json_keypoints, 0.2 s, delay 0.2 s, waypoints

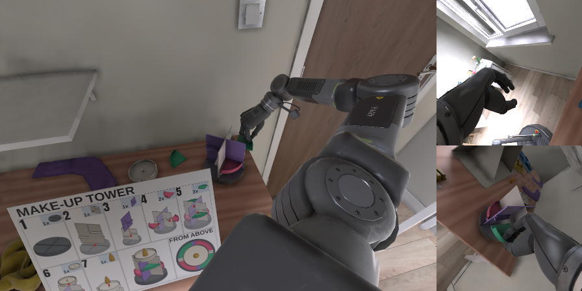R 296 -596 137, 9 -7 -99, 50 87 -1, 0, tips 15 37 124, 24 51 125, 6 51 125, -10 42 56, -22 42 51. L 480 392 453, -12 2 -99, 30 -95 -5, 21, tips 15 -29 125, 24 -65 125, 6 -65 125, -10 -40 66, -21 -39 59. Base. Head -52 45. Camera 43 -66 675, 43 -55 -71, -79 -61 0
{"right": {"points": [284.9, -587.6, 256.0, 290.7, -604.3, 136.9, 300.6, -587.0, 136.6], "thumb": [15.0, 37.1, 124.1], "index": [23.7, 50.8, 125.3], "middle": [5.7, 51.5, 125.3], "ring": [-10.2, 42.5, 55.9], "little": [-21.8, 41.6, 50.6]}, "left": {"points": [494.9, 390.2, 572.4, 486.1, 372.6, 452.3, 473.7, 411.8, 454.5], "thumb": [15.3, -28.8, 124.6], "index": [24.1, -64.9, 125.4], "middle": [6.0, -65.0, 125.4], "ring": [-9.7, -40.3, 65.9], "little": [-20.9, -39.0, 59.4]}, "base": [0.0, 0.0, 0.000], "head": [-0.910, 0.790]}

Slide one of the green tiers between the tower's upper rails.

{"right": {"points": [284.5, -586.7, 255.8, 292.4, -600.5, 136.5, 302.0, -583.0, 136.7], "thumb": [16.0, 48.1, 120.1], "index": [21.5, 44.6, 123.1], "middle": [5.7, 46.5, 122.3], "ring": [-10.2, 43.5, 55.9], "little": [-21.4, 41.6, 50.6]}, "left": {"points": [494.3, 390.2, 572.7, 485.8, 372.1, 452.6, 473.0, 411.7, 454.8], "thumb": [15.1, -28.4, 124.4], "index": [24.0, -65.5, 125.0], "middle": [6.0, -65.8, 126.2], "ring": [-9.8, -41.2, 65.3], "little": [-20.6, -39.0, 59.5]}, "head": [-0.907, 0.791]}
